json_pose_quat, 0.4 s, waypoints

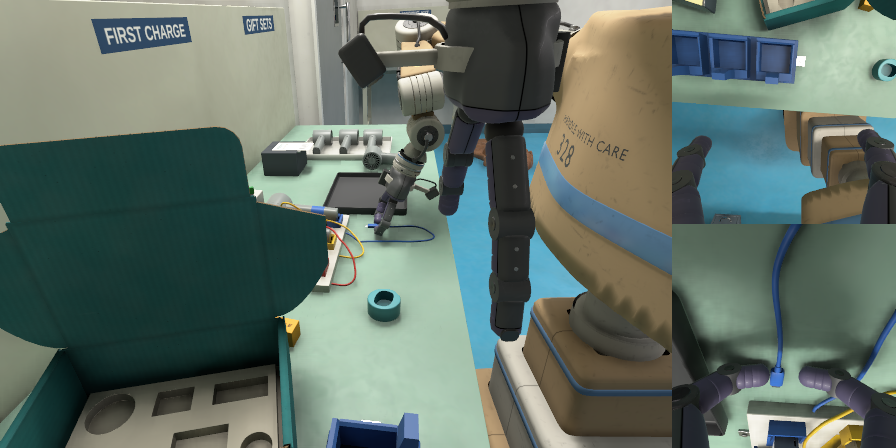R 361 -285 0, 40 -2 -91, 4 100 0, 22, tips 0 -20 130, 0 19 130. L 319 240 273, 0 0 -100, 0 -100 0, 126, tips 0 75 146, 0 -74 147. Base. Camera 397 482 419, 6 -88 -47, -100 -4 -5
{"right": {"position": [0.361, -0.285, 0.000], "rotation": [0.207, 0.022, 0.978, -0.005], "gripper": 0.022, "thumb": [0.000, -0.020, 0.130], "index": [0.000, 0.019, 0.130]}, "left": {"position": [0.319, 0.240, 0.273], "rotation": [0.001, -1.000, 0.000, 0.001], "gripper": 0.126, "thumb": [0.000, 0.075, 0.146], "index": [0.000, -0.074, 0.147]}, "base": [0.000, 0.000, 0.000]}

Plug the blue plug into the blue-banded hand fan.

{"right": {"position": [0.360, -0.286, -0.003], "rotation": [0.206, 0.022, 0.978, -0.005], "gripper": 0.014, "thumb": [0.000, -0.015, 0.130], "index": [0.000, 0.015, 0.131]}}
